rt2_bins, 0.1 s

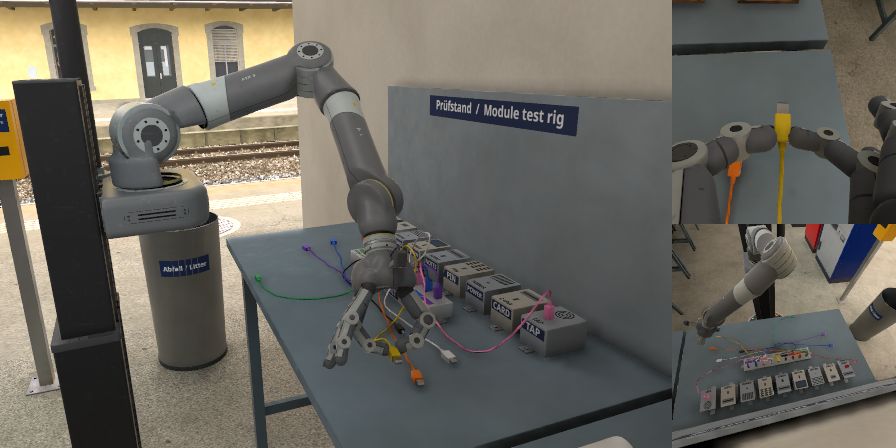R 387 -449 90, -18 -58 -79, -98 20 8, 10, tips 0 -19 156, 30 94 177, 0 14 160, -30 102 174. Base. Camera 11 -1163 554, 35 89 -28, 93 -38 -3

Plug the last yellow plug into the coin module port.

0 134 131 149 135 127 129 255 128 130 127 128 128 128 128 126 127 128 129 128 128 128 128
